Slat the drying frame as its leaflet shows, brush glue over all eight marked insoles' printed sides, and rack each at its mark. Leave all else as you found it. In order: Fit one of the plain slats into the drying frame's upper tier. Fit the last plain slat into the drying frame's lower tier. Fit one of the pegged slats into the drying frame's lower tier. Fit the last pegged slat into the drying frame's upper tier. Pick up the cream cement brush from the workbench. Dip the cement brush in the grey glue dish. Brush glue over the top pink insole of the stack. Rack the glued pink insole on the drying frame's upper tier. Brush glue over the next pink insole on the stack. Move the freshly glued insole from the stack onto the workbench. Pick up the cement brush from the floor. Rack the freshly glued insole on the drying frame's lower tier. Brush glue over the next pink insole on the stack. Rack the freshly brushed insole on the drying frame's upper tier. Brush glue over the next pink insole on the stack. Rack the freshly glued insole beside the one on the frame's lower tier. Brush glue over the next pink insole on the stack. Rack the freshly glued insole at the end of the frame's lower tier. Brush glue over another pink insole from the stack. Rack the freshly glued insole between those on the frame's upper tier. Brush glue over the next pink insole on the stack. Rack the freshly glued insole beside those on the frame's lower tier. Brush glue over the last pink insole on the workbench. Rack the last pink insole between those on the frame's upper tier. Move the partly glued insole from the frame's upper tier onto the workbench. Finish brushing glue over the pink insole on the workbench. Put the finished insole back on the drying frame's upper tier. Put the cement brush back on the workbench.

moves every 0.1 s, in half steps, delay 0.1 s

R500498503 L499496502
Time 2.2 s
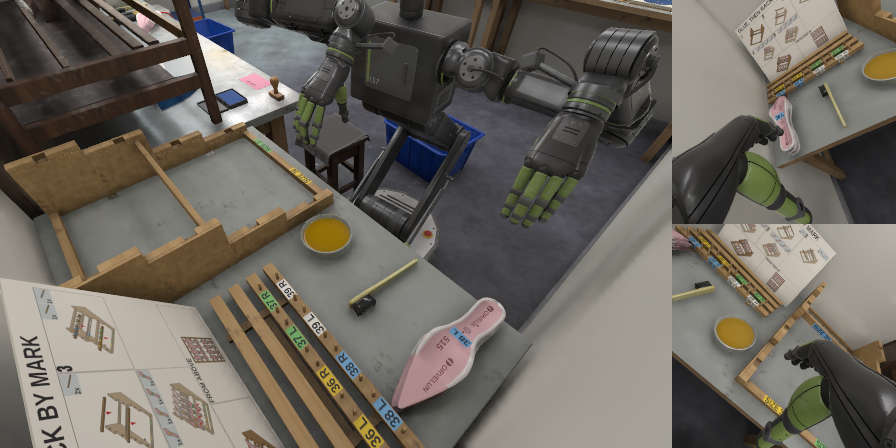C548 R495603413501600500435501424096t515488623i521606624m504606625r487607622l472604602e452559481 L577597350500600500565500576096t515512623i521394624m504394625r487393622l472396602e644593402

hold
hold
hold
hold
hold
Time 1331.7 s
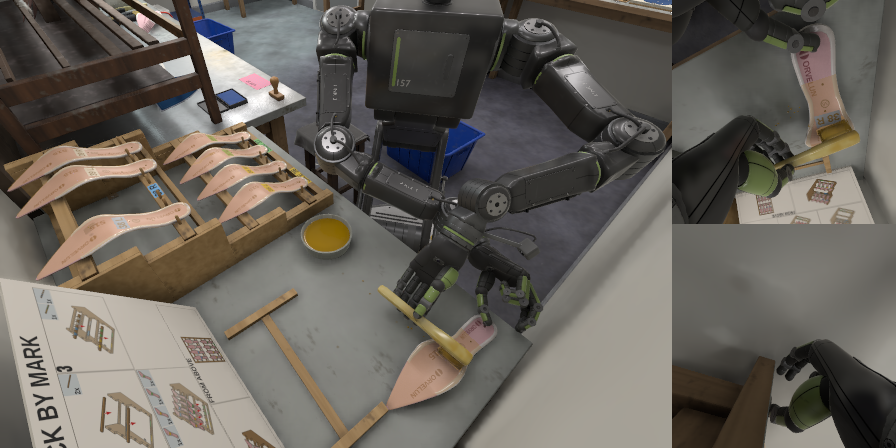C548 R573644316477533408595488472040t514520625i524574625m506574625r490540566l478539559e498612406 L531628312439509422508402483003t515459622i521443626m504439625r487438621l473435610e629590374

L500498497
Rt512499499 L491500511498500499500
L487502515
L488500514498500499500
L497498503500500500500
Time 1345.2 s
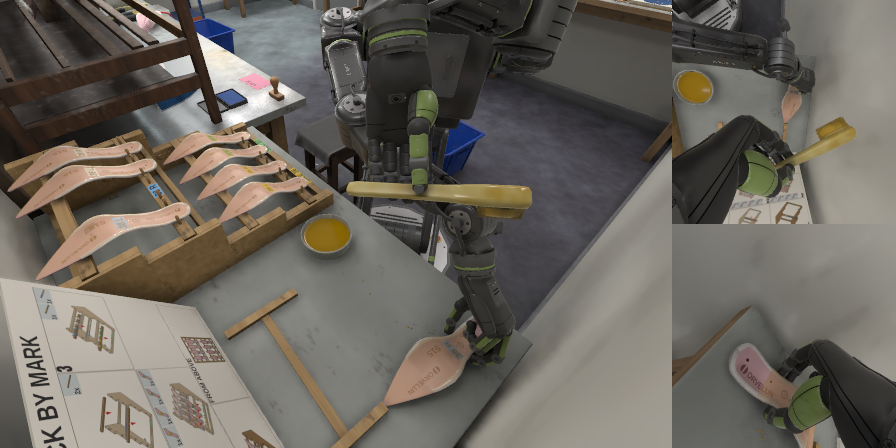C548 R552643307466591477563504422042t517515625i521573626m504572626r490540566l478539559e511588398 L519556314495534406478408468003t516459622i521442626m504439625r487439620l473435610e572542387

hold
Ri500497500m501502499
Ri500498499
Ri500496498m502502498
Rm501499498
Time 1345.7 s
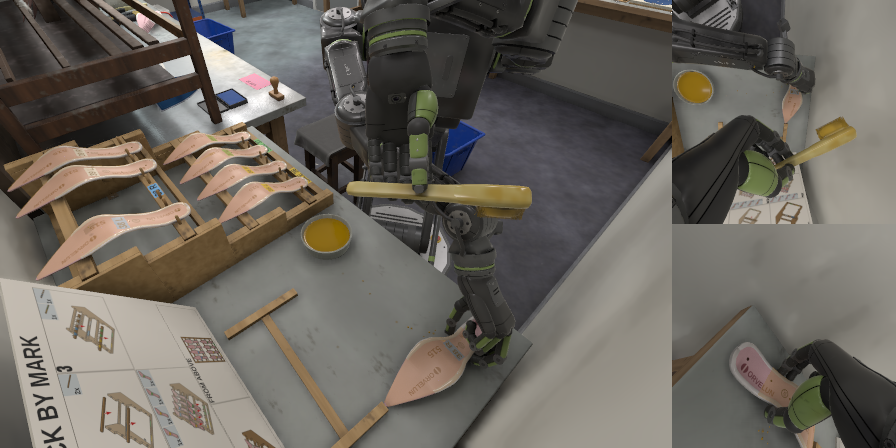C548 R552643307466591477563504422043t517517625i521574626m505575625r490540566l478539559e511588398 L519556314495534406478408468003t516459622i521442626m504439625r487439620l473435610e572542387

Ri500492498m501496498
Ri499490498m499493499
Ri499490499m498493501
hold
hold
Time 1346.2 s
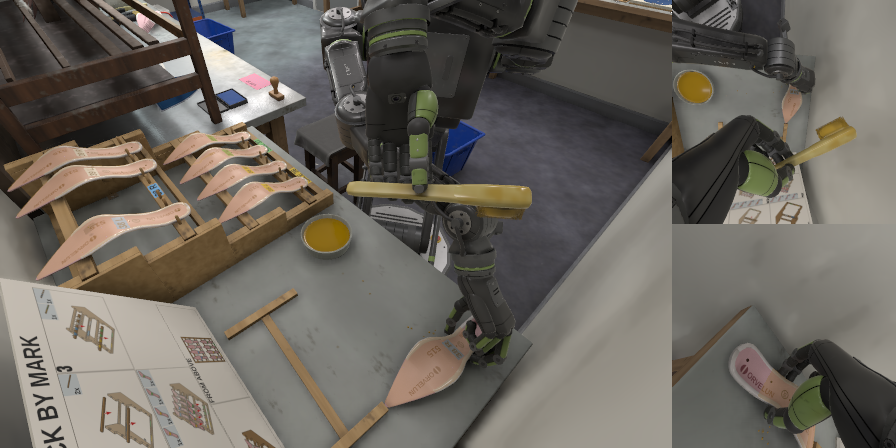C548 R552643307466591477563504422042t517515625i521571625m503572626r490540566l478539559e511588398 L519556314495534406478408468003t516459622i521442626m504439625r487439620l473435610e572542387

hold
hold
hold
R500492503
R500484503
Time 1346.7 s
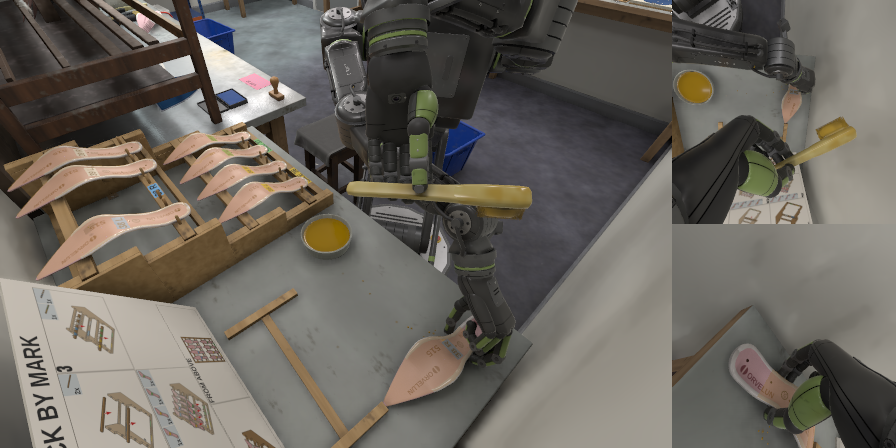C548 R552643307466591477563504422042t517515625i520571625m503572626r490540566l478539559e511588398 L519556314495534406478408468003t516459622i521442626m504439625r487439620l473435610e572542387

R500478503
R499478504
R499484504
hold
R499496502
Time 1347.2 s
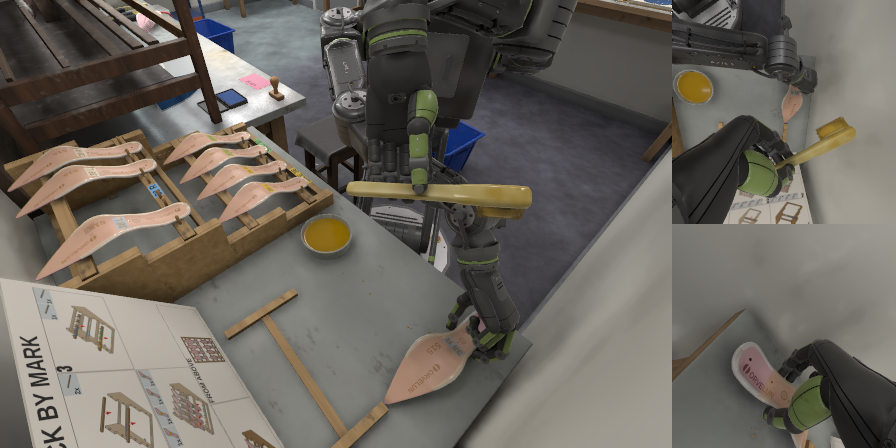C548 R552639307466591477563504422042t517515625i520571625m503572626r490540566l478539559e510586398 L519556314495534406478408468003t516459622i521442626m504439625r487439620l473435610e572542387

hold
hold
hold
hold
hold
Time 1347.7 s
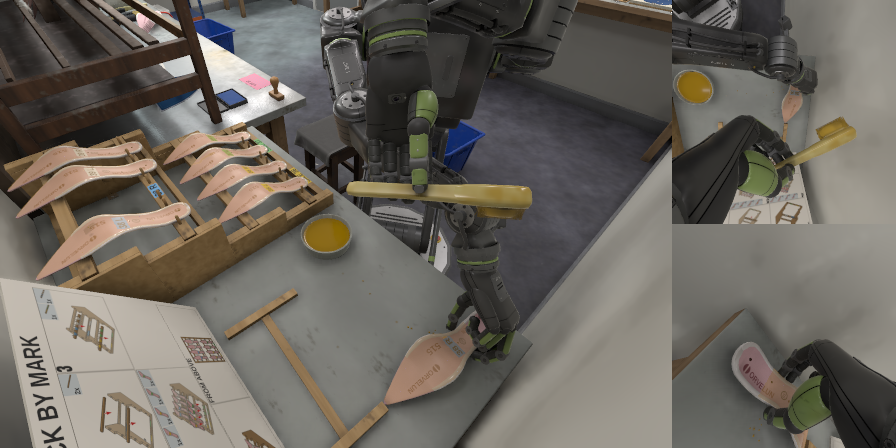C548 R552639307466591477563504422042t517515625i520571625m503572626r490540566l478539559e510586398 L519556314495534406478408468003t516459622i521442626m504439625r487439620l473435610e572542387

hold
hold
hold
hold
hold
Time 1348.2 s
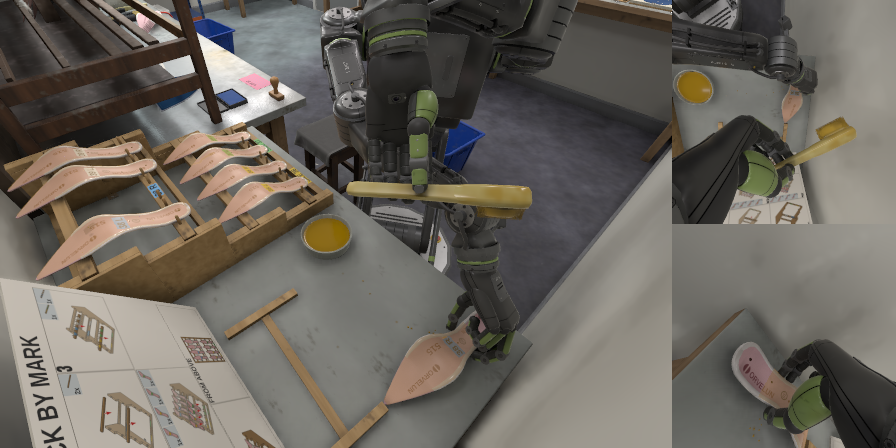C548 R552639307466591477563504422042t517515625i520571625m503572626r490540566l478539559e510586398 L519556314495534406478408468003t516459622i521442626m504439625r487439620l473435610e572542387

hold
hold
hold
hold
hold
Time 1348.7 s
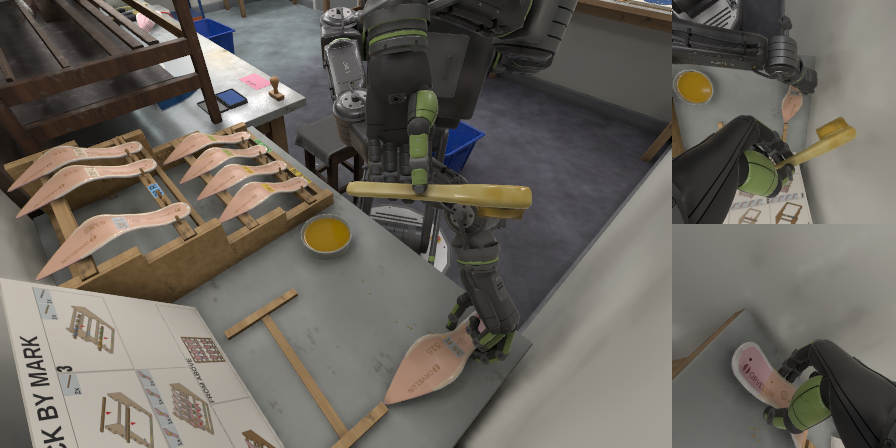C548 R552639307466591477563504422042t517515625i520571625m503572626r490540566l478539559e510586398 L519556314495534406478408468003t516459622i521442626m504439625r487439620l473435610e572542387

hold
hold
hold
hold
hold
